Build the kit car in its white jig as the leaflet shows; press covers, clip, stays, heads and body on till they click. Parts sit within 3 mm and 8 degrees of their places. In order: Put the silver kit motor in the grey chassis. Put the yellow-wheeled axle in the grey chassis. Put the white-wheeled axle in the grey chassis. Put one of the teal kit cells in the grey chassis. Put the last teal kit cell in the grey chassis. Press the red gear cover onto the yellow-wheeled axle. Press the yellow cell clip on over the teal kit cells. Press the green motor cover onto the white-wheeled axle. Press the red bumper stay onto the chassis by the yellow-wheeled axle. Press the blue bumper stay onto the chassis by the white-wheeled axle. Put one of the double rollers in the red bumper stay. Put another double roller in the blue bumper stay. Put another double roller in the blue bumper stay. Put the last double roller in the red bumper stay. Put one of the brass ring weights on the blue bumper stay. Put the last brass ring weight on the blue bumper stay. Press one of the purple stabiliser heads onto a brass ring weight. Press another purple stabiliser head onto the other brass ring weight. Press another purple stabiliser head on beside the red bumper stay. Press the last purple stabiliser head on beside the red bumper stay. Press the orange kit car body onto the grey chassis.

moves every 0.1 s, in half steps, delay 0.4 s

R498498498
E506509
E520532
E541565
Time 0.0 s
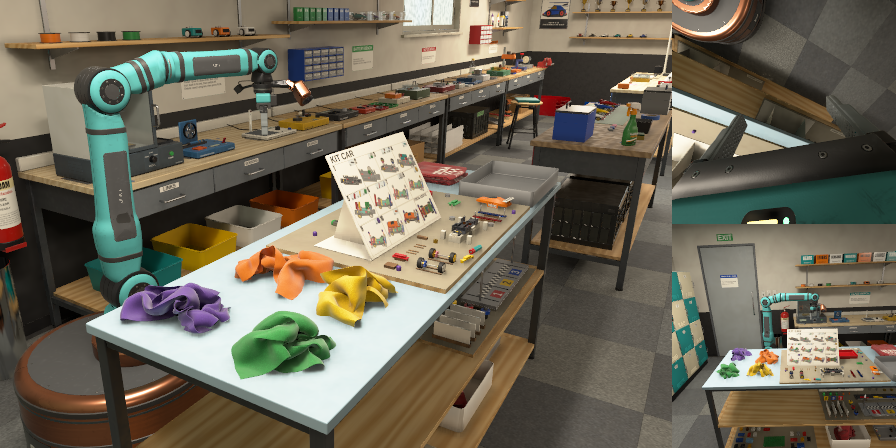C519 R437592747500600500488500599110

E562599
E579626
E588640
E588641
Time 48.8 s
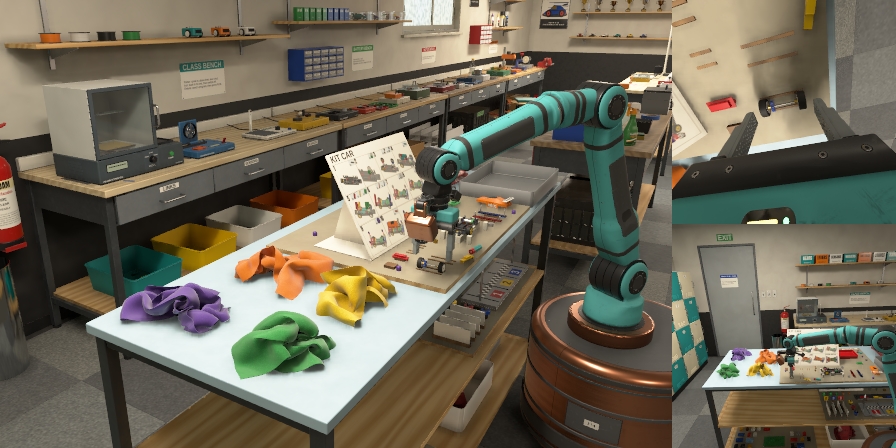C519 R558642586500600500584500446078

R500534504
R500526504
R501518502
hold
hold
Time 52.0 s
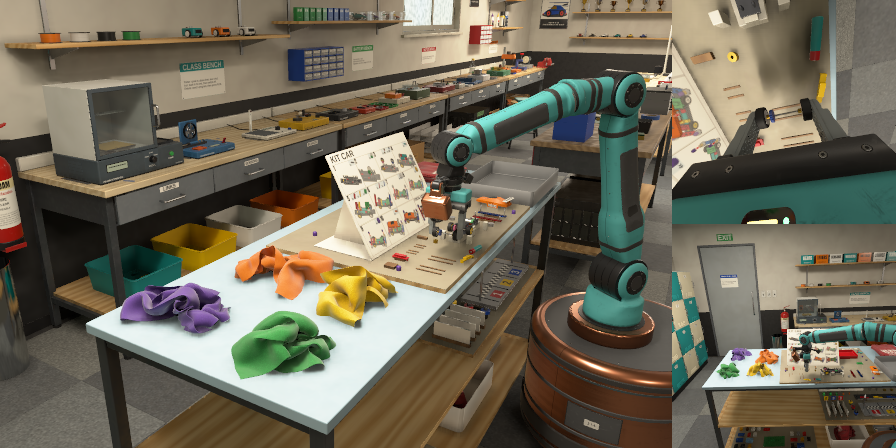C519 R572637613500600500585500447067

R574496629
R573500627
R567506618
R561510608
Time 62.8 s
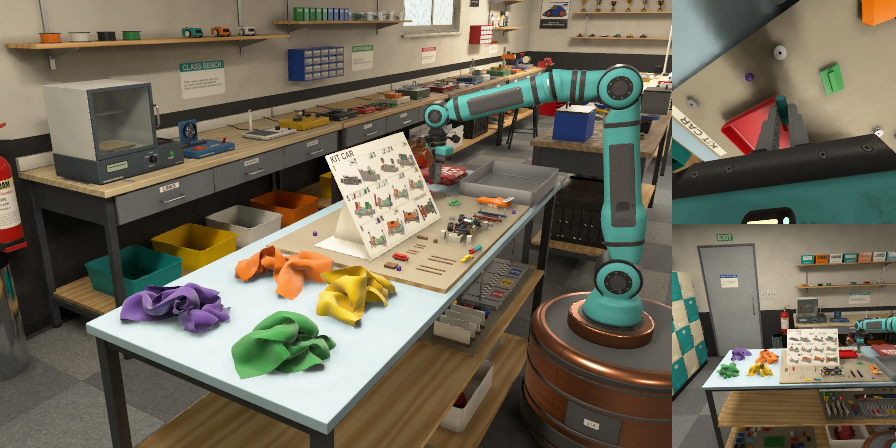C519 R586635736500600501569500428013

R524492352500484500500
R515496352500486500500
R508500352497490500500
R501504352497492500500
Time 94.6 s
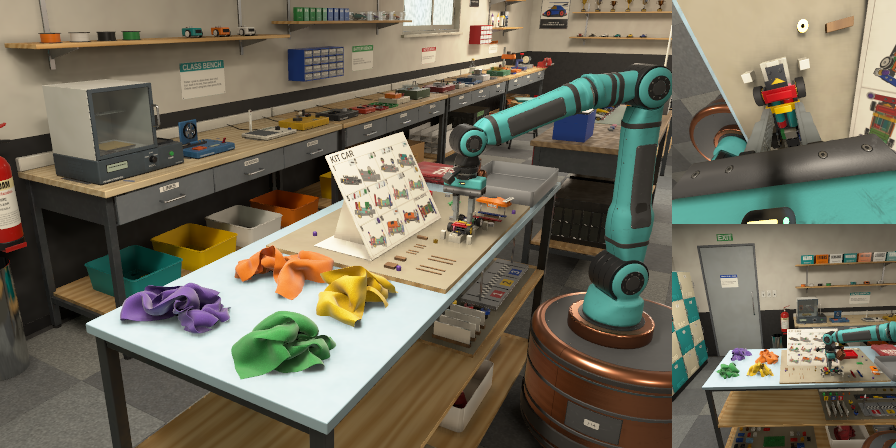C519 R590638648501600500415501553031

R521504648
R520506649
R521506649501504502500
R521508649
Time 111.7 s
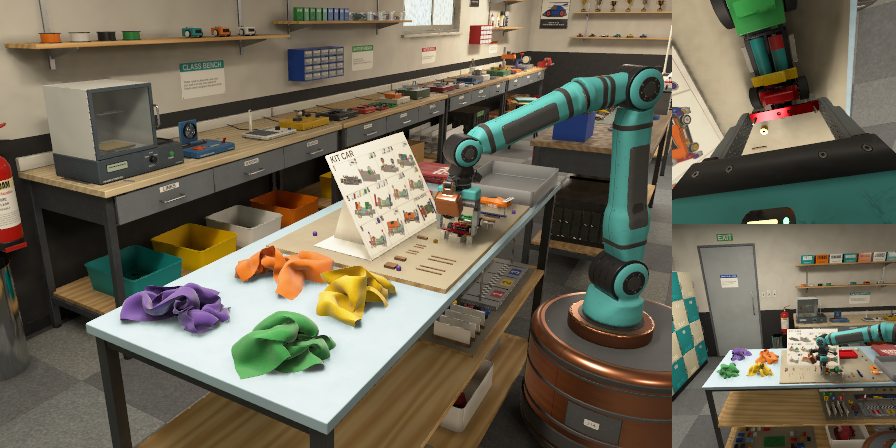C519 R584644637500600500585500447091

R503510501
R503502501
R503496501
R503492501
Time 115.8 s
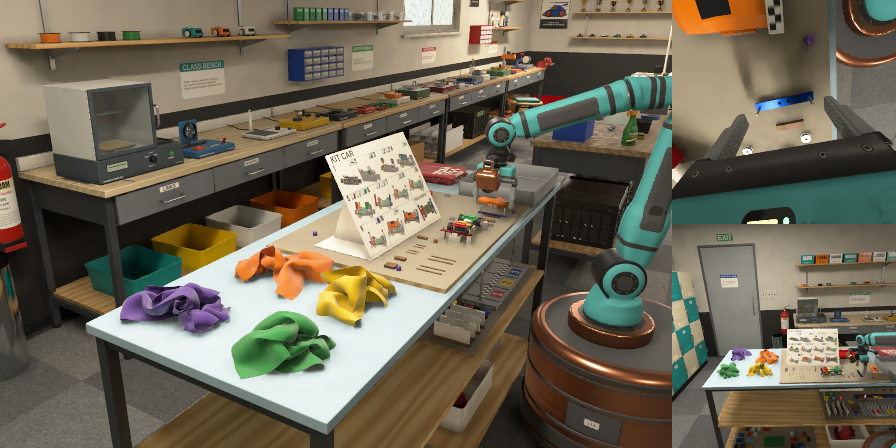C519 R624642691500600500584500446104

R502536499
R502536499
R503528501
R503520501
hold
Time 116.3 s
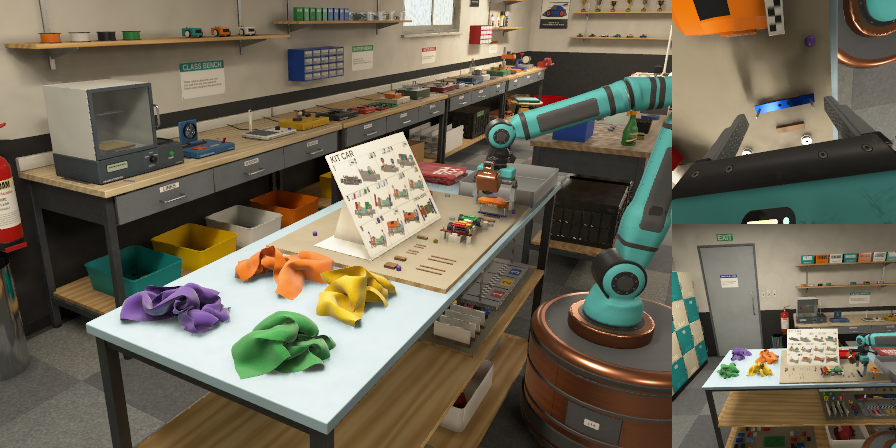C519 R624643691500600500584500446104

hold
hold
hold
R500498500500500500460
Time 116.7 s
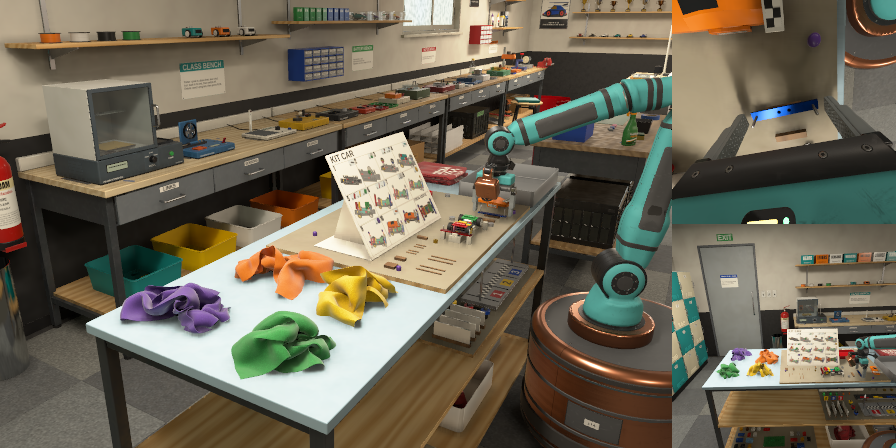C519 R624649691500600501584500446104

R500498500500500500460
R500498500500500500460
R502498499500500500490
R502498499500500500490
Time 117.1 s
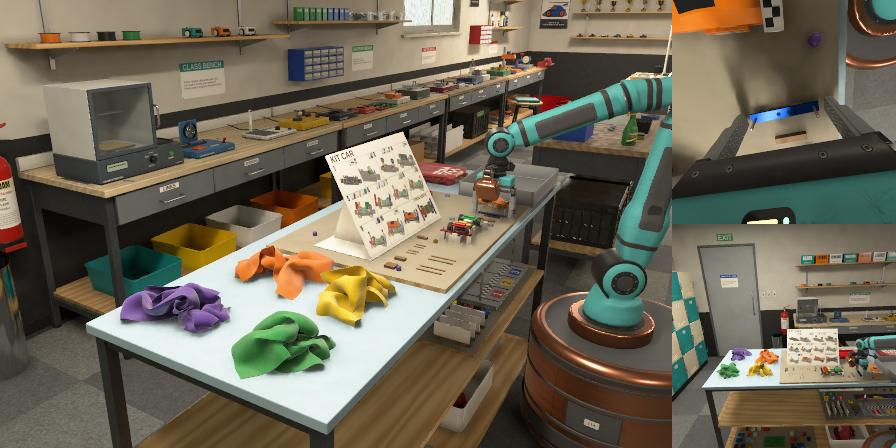C519 R624649691500600500584500446104

R503498501500500500490
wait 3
R502498499
hold
hold
R502486499
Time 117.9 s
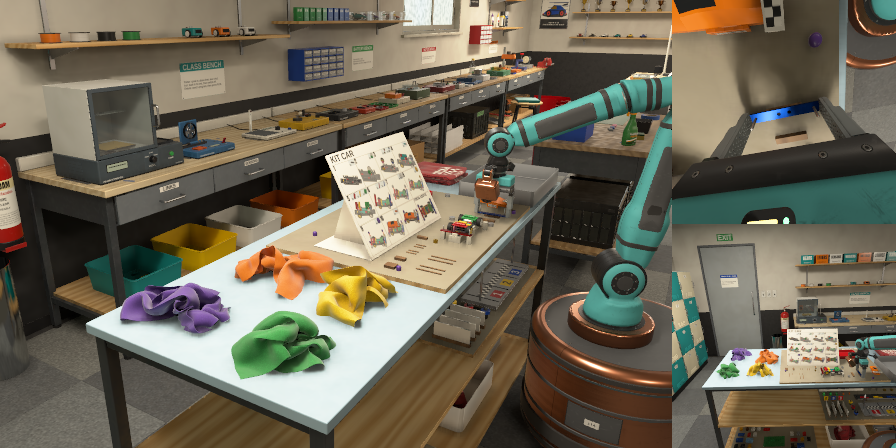C519 R624649691500600500584500446091

R498474497
R481460477
R458454453
R434456426
R420462408
R417470403
R422478407
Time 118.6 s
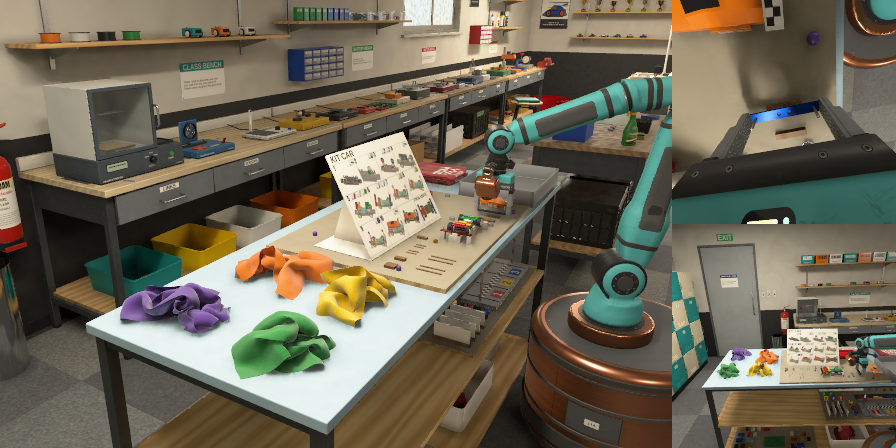C519 R623647690500600501584500446091

R437488427
R454496446
R475500468
R488502484
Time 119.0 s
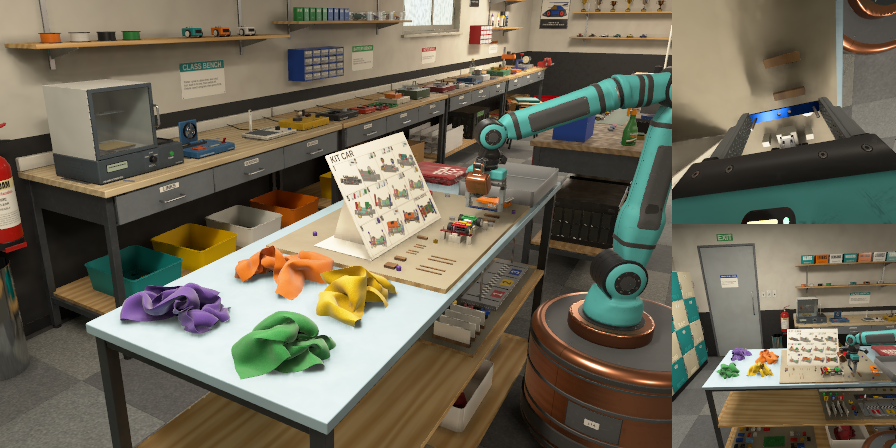C519 R612640678501600501584500446091

hold
hold
hold
hold
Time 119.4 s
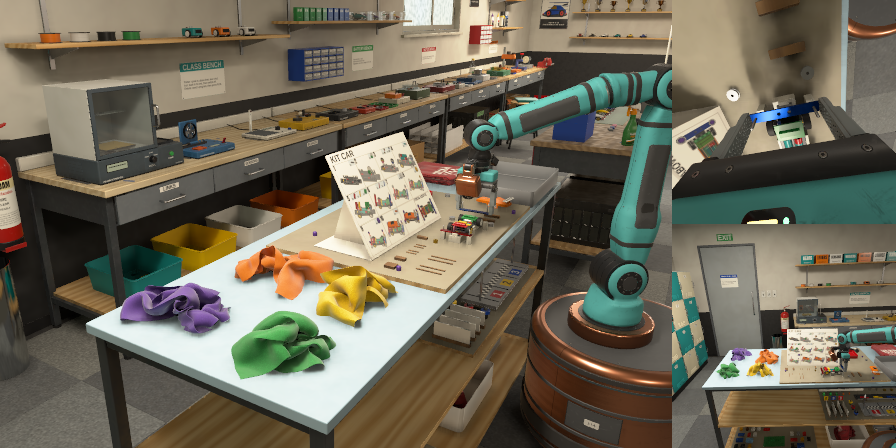C519 R603639668501600501584500446091

R502506499
R502514499501500502500
R502518499
R502516499
R502514499
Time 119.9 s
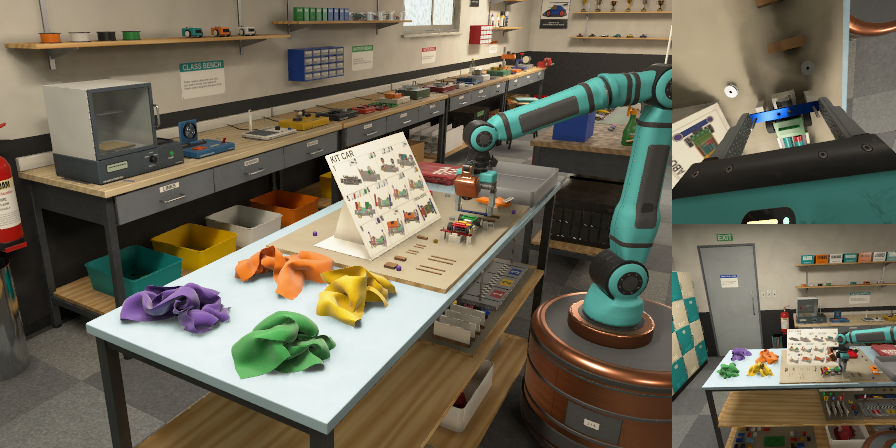C519 R603640667500600500584500446091

R502514499
R502516499
R503516501
R503518501
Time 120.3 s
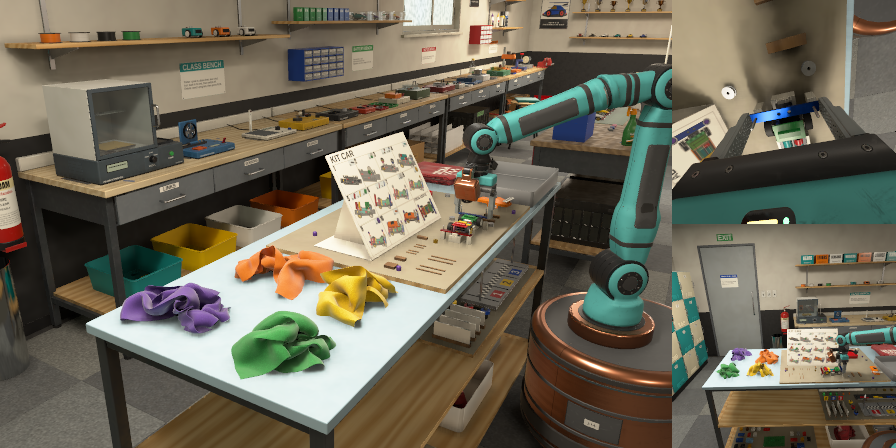C519 R603642667500600501584501446091

R503518501
hold
hold
R501510502
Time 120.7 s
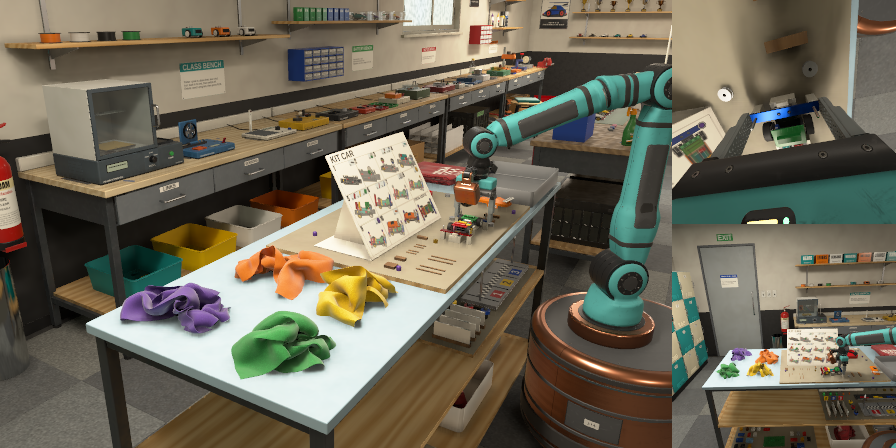C519 R603645667500600501584501446091

R501504502
R501496502
R501492502
R503490501
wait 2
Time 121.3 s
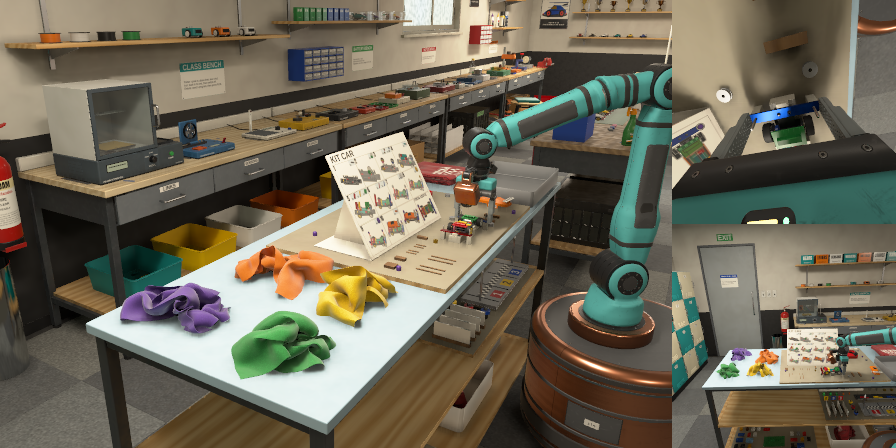C519 R603645667500600501584500446091

hold
hold
R500502500
R500506500
hold
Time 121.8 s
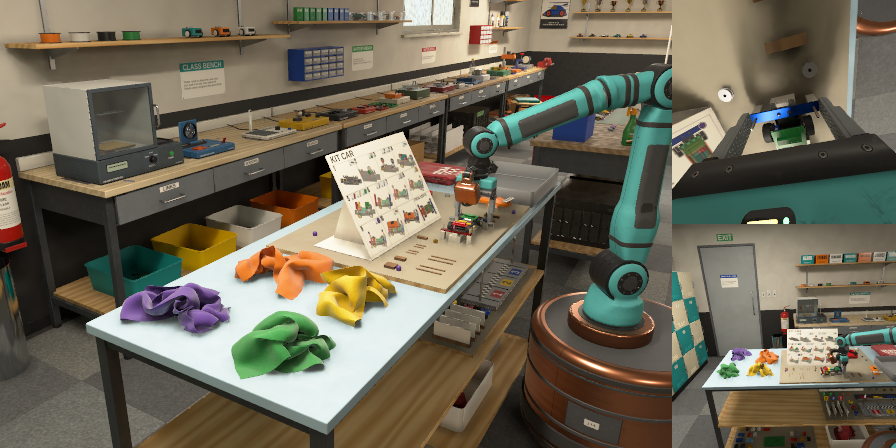C519 R603644667500600501584501446091

R502502499500500500510
R503500501500502500509
hold
hold
hold
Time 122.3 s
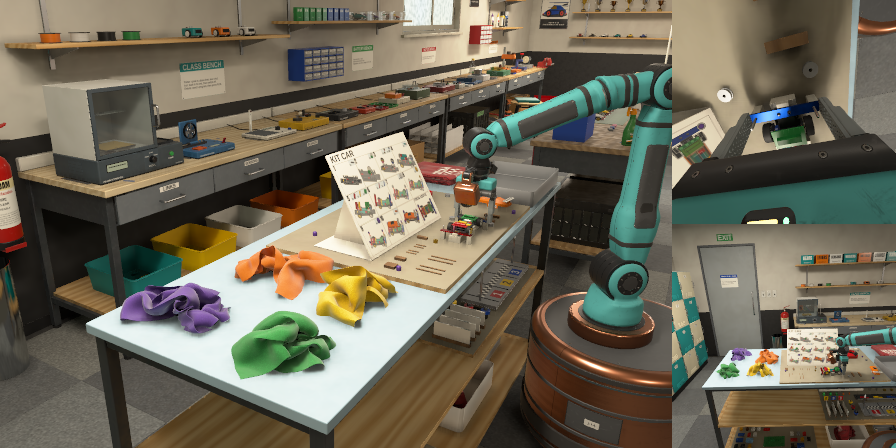C519 R603645667500600501584500447091

hold
hold
hold
hold
R500484500
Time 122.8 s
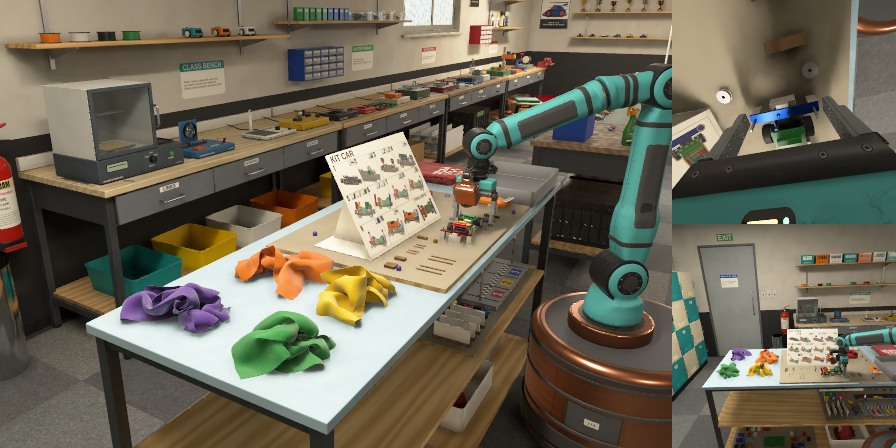C519 R603645667500600501584500446100

R501466502
R499442510
R496428524
R490436559
R481454596
R475474623
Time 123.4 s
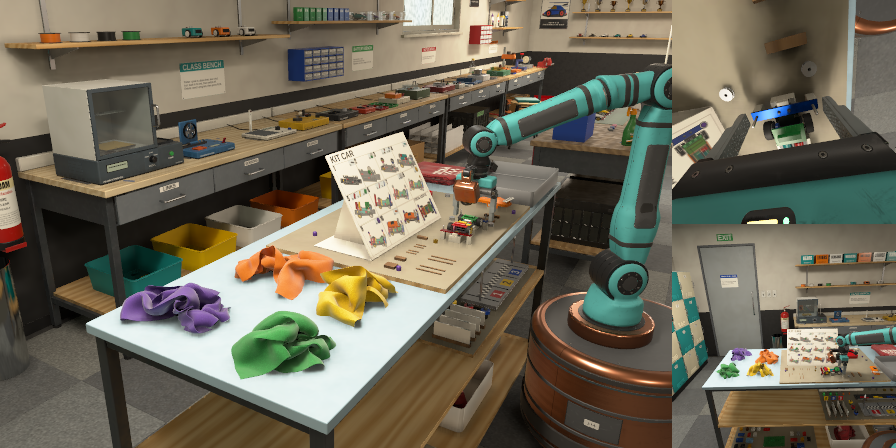C519 R603643667500600501584500446100

R472484637500500500460
R470490641500500500460
R469494644502500499460
R468496642503500501460
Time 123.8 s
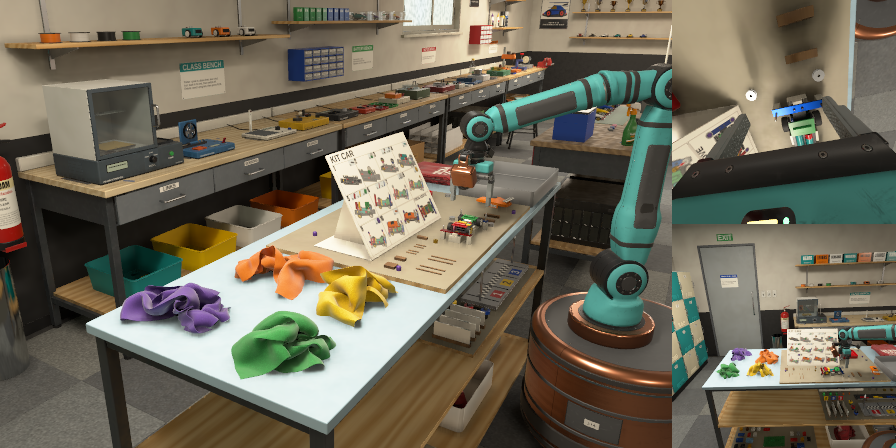C519 R601634676500600501584500446100

R466498643503500501477
R463500643
R459502640
R454506639
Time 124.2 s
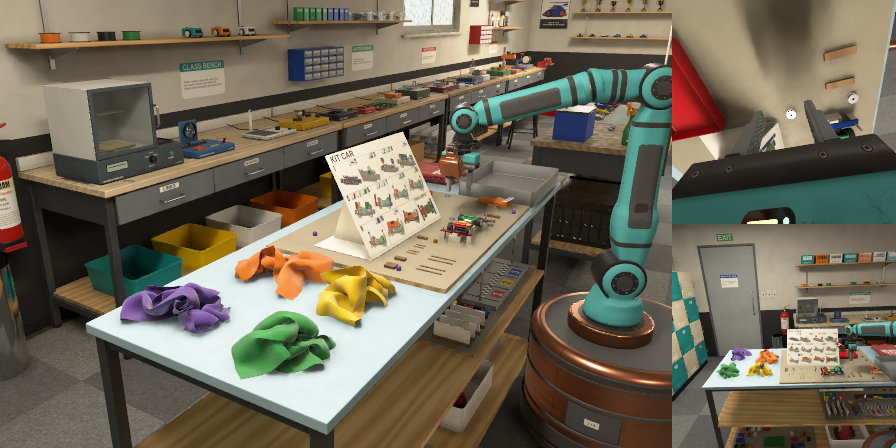C519 R595632698500600500584500446044

R450510637
R445512636
R440516632
R432520627
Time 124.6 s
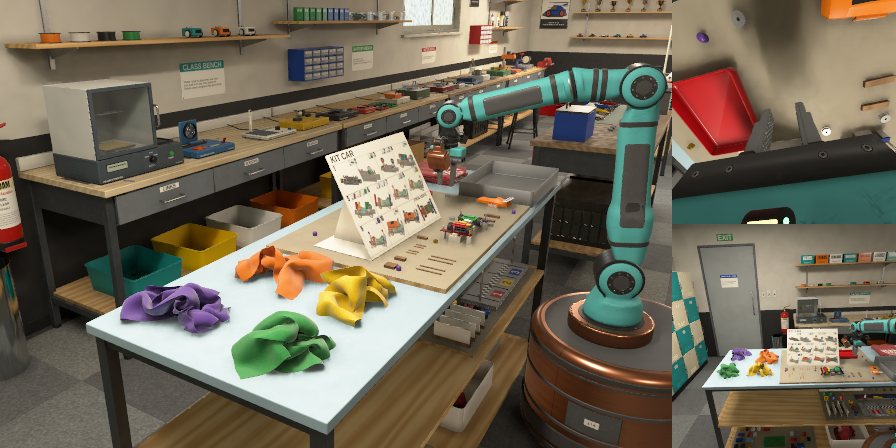C519 R589632720500600500584500446031

R429524622
R425526620
R425526617500500500500
R430526612
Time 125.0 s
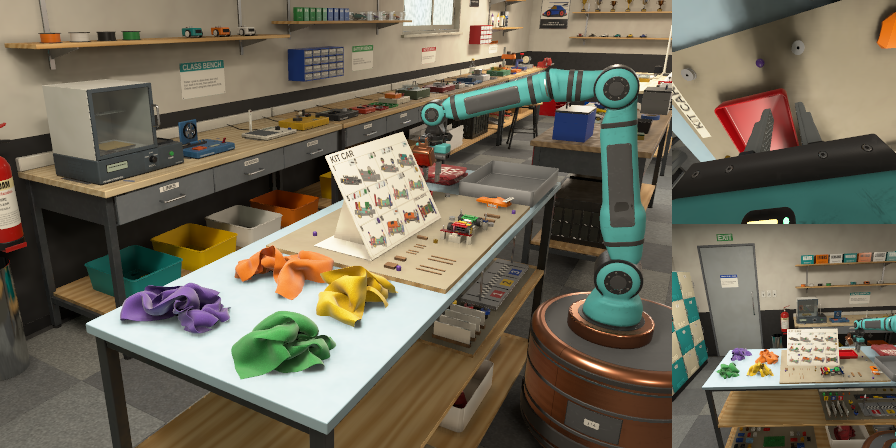C519 R580635741500600500584500446031

R437524602
R451522579
R466518555
R482514531
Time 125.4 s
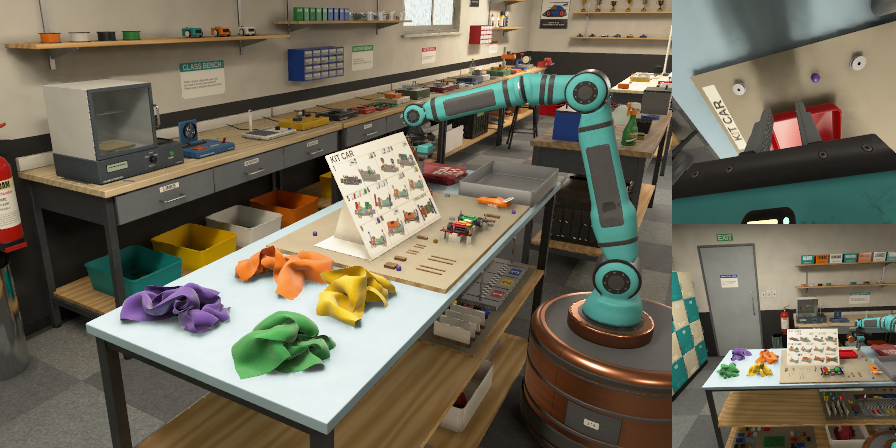C519 R568639760500600500584500446031

R493508514
hold
hold
R502498499
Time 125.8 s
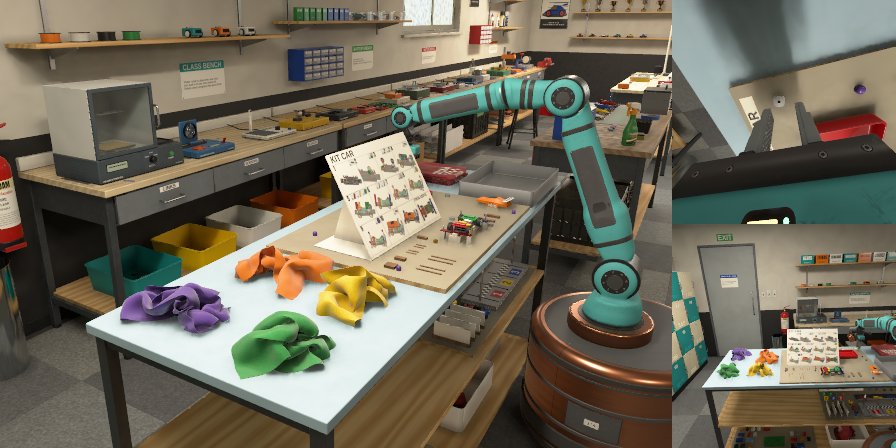C519 R561643773500600500584499446031

hold
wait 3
R502496496
hold
hold
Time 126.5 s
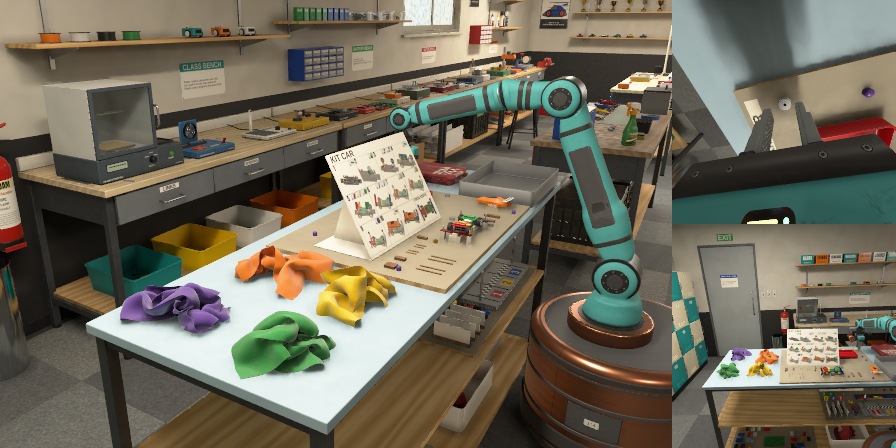C519 R560644774500600500584500446031

R503510498
R503524498
R503534498
R503534498
R503526498
R502518499
hold
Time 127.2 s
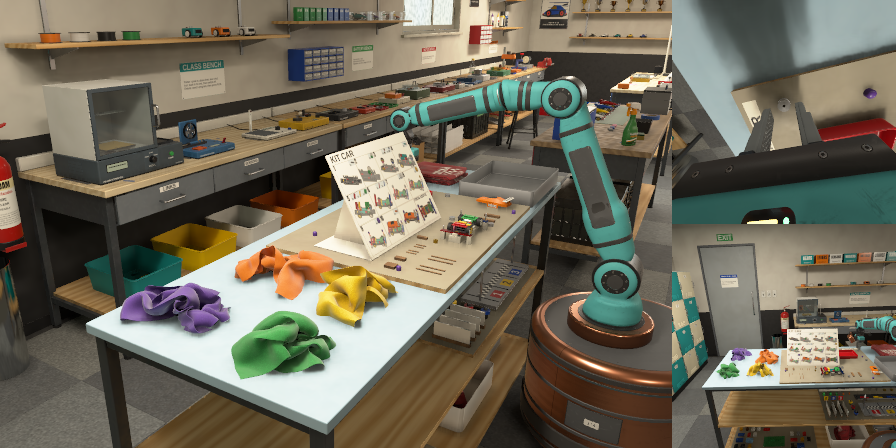C519 R560646774500600500584500446031

hold
hold
hold
R503498498500498500469
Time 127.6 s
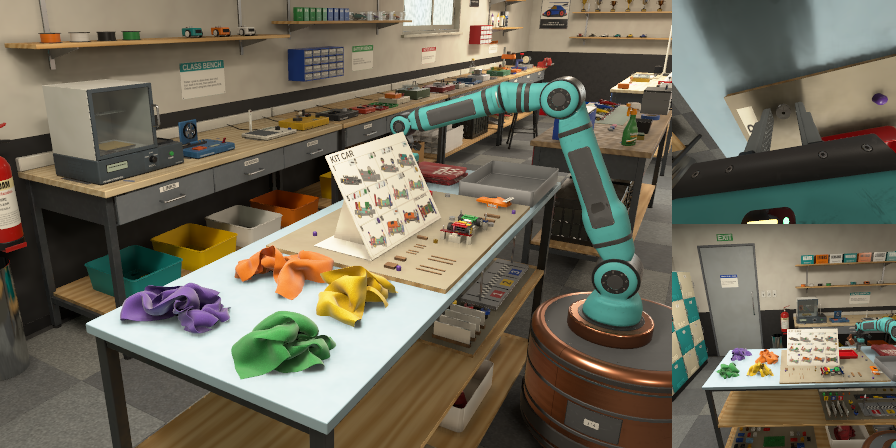C519 R560650774500600500584500446031

hold
hold
R502496499
hold
hold
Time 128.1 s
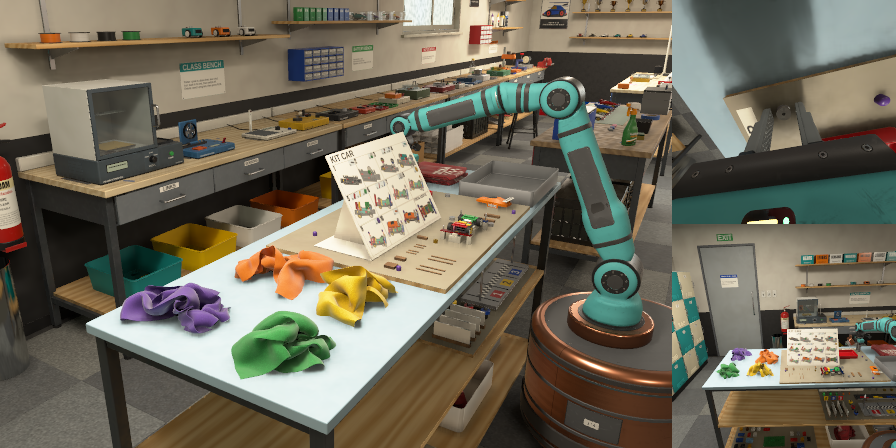C519 R560651774500600500584500446023

R502484499
R504470495500504500500
R516450476501522502500
R531438452501544502500
R550436420501572502500
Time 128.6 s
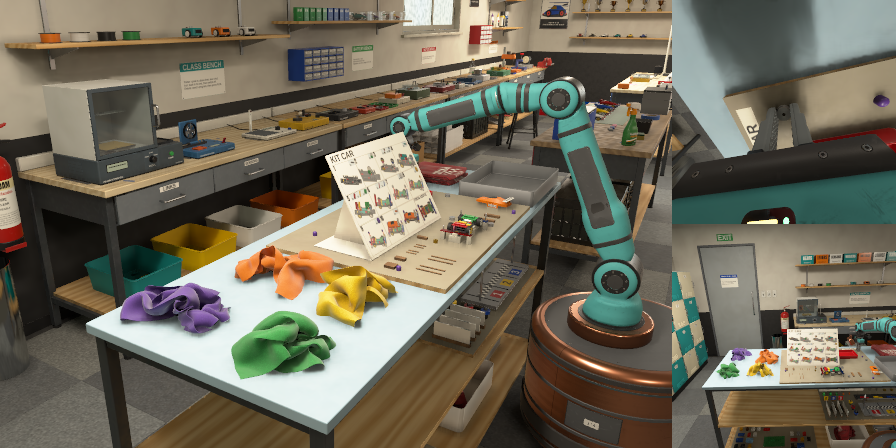C519 R560651774500600500585500447018

R565442397500592500500
R573452382500604500500
R575456373497610500500
R573460367497612501500
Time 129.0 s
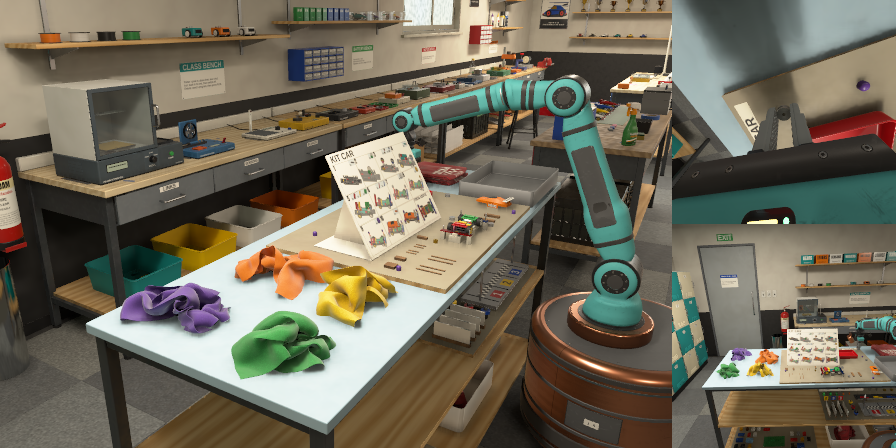C519 R563644770500600500576500436018

R570464362498612499500
R563468359500610500500
R556470356500608500500
R548472352500606500500
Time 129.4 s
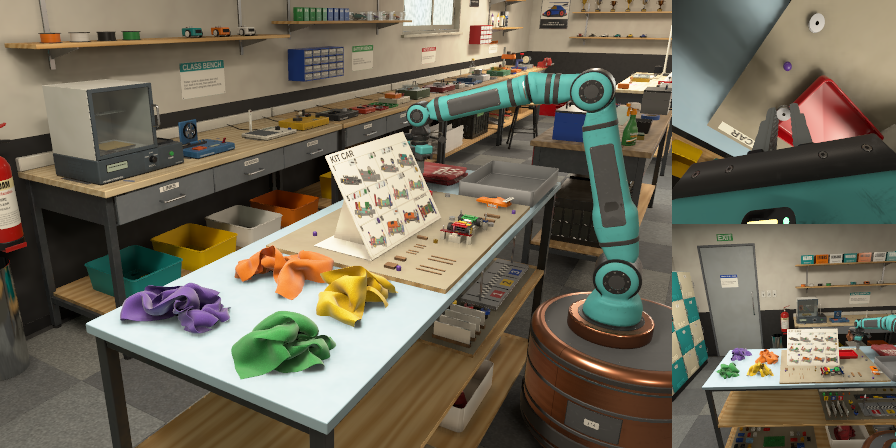C519 R573637752500600501531501405018

R541476350498606500500
R531480350498604501500
R524484348498602501500
R513488345498600501500
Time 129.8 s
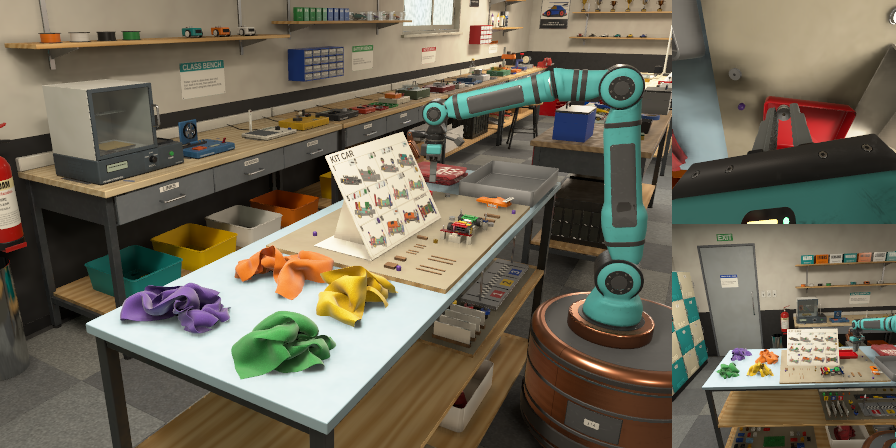C519 R583632730500600501472501404018

R505494343499598499500
R493500344498598499500
R484504346498596499500
R476508346498594499500
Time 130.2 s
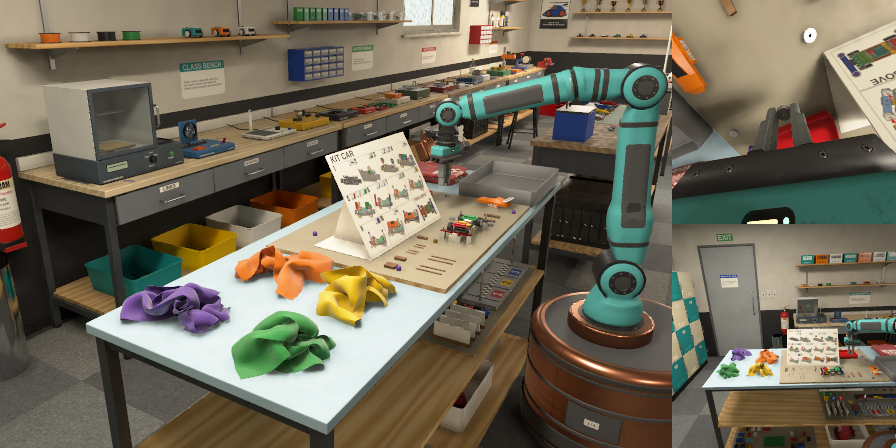C519 R587629706500600501425500434018

R471512348498592501500
R467516349498592502500
R462520352498590500500
R460524360498584500500
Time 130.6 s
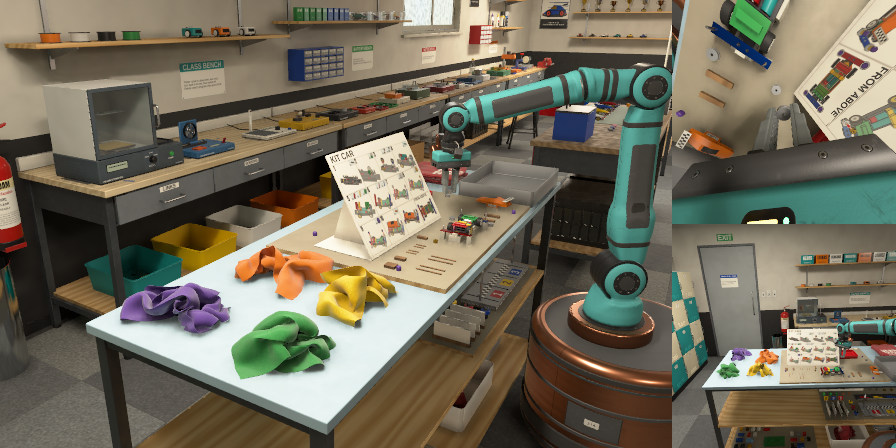C519 R586629682500600501402500481018

R462528374498574500500
R469530403498558501500
R477526433498540501500
R487520463498524501500
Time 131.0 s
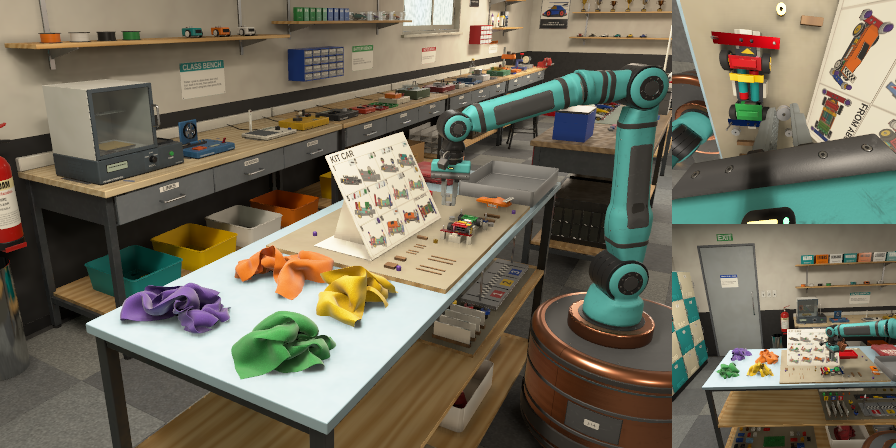C519 R581632659500600501405500530018

R493512483
hold
R500502497
hold
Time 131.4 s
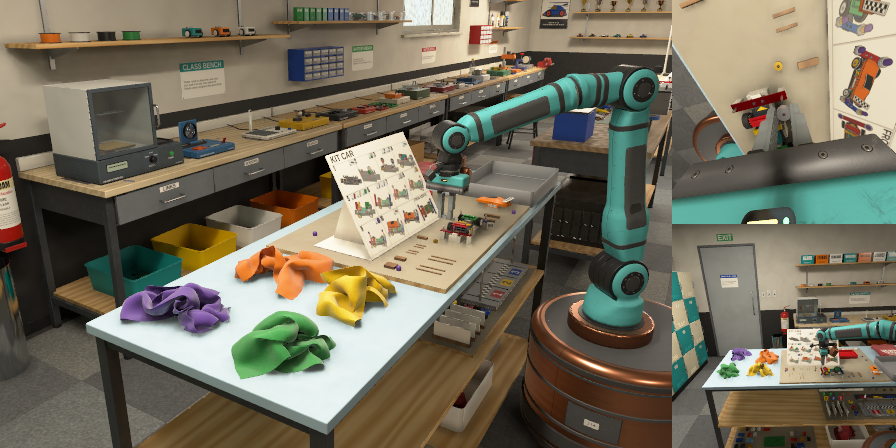C519 R576637644500600500419500558018

hold
hold
hold
hold
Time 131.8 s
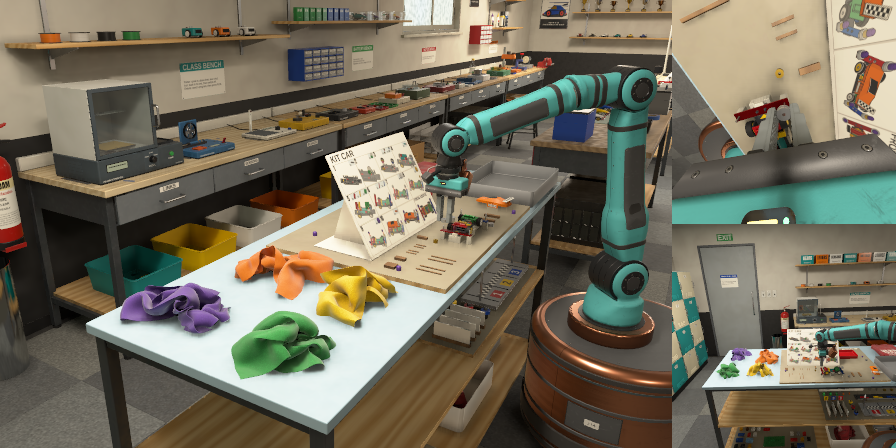C519 R576638642500600500421500561018

R501498502
R500498503
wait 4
R503506500
R503512500
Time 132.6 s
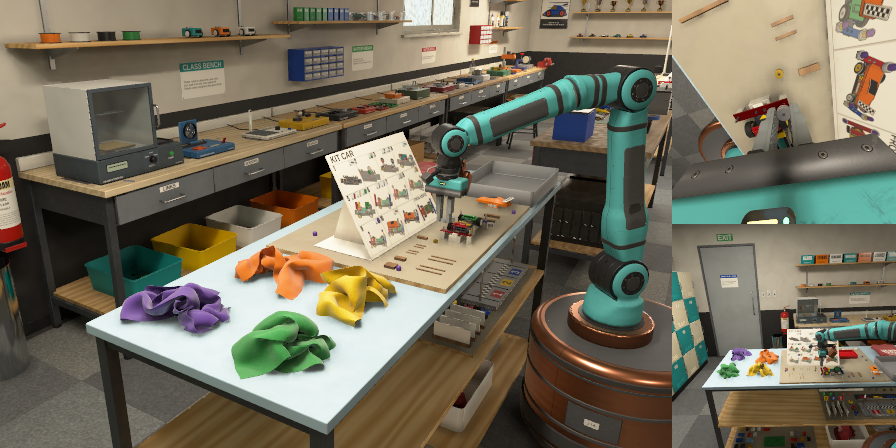C519 R576638642500600500421500561018

R503516500
R503516500
R501516502
R501516502
R501516502
R503516500
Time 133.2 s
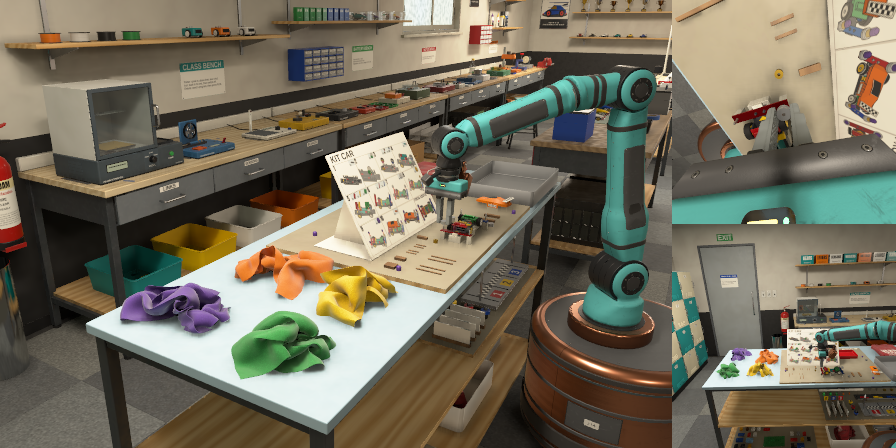C519 R576640642500600500421500561018

hold
hold
hold
R500500500500500500510
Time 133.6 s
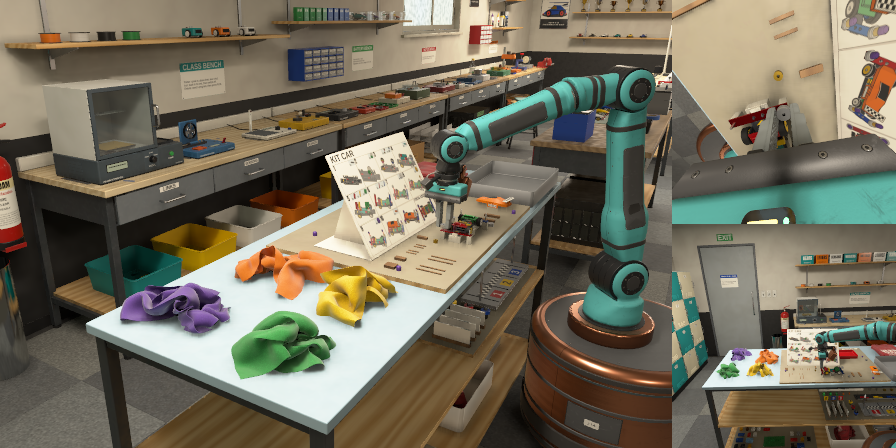C519 R576643643500600500421500561018

R500500500500500500508
hold
R503498500
hold
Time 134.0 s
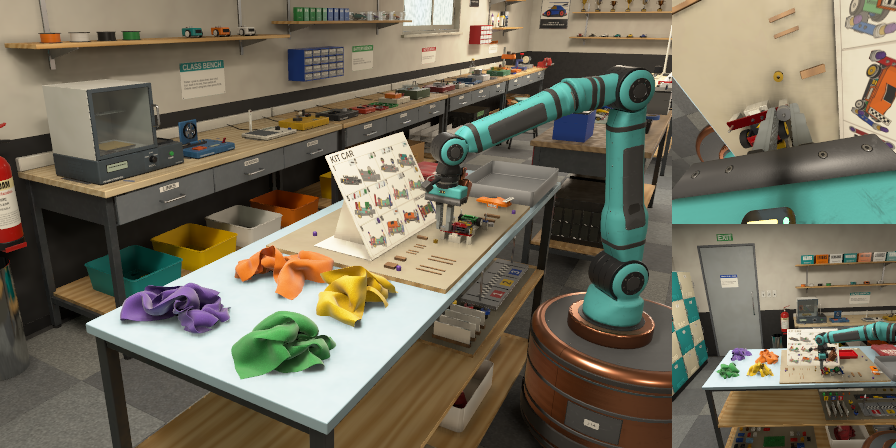C519 R576644643500600500421500561018

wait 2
R501484502
R502470503500498500500
R508450517500488500500
R517438535500472500500
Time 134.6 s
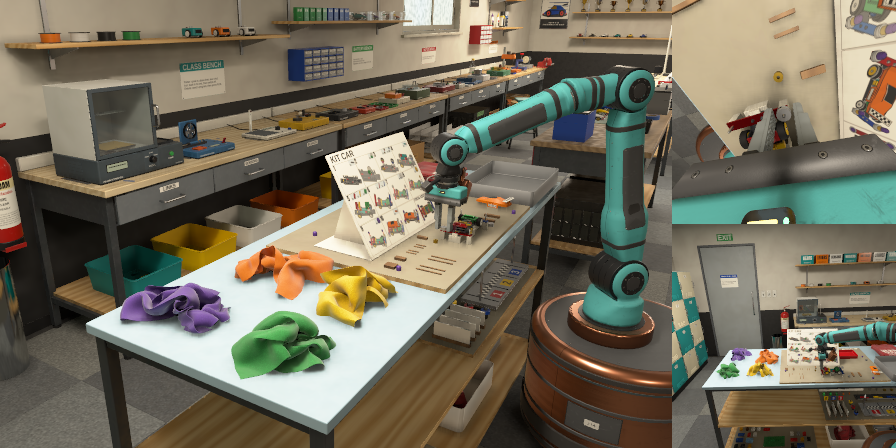C519 R576644642500600500421500561026

R530442567500446500500
R542454597500422500500
R549468620500406500500
R551478631500398500505
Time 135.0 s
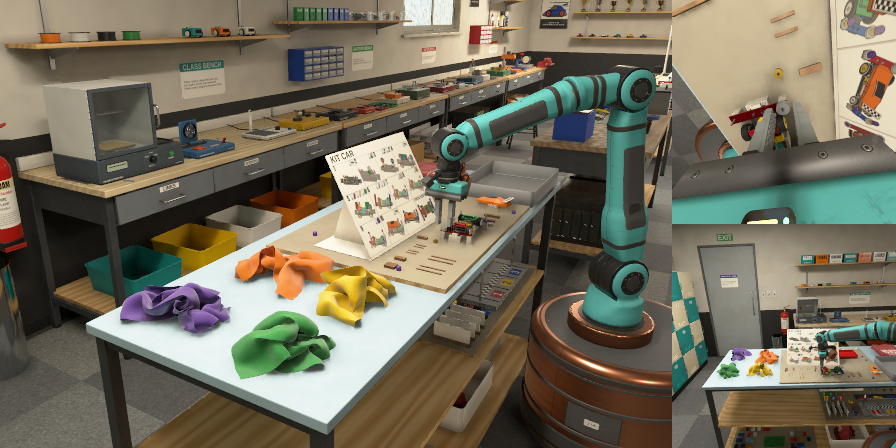C519 R576640644500600500419500558026

R550482635500396500500
R546486637502394500500
R544486640502394500500
R538488641502394500500
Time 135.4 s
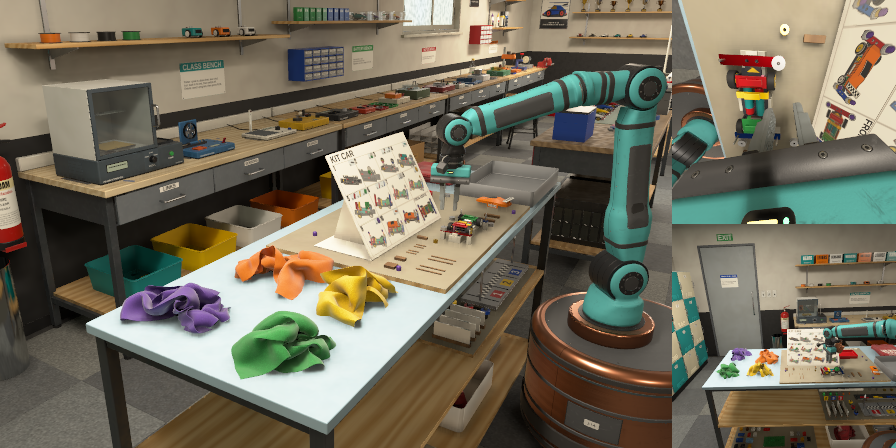C519 R582633658500600499402500521026

R535490642502394501500
R531492642502394501500
R528496640502394501500
R524500639502394501500
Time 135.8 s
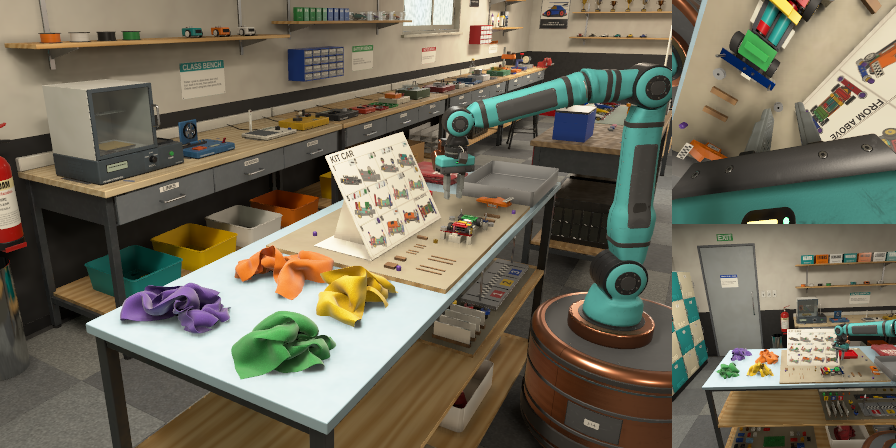C519 R589631680500600499406500465031

R520506635501394502500
R518512630503394501500
R516518626502394499500
R515524622502394499500
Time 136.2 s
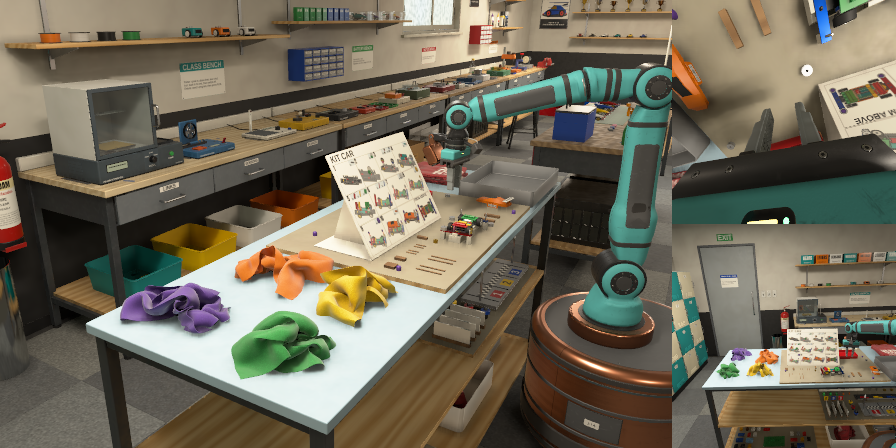C519 R593630702500600499441499419031

R515528617502392500500
R514534612502394500500
R513538604502398500500
R512542594500406500500
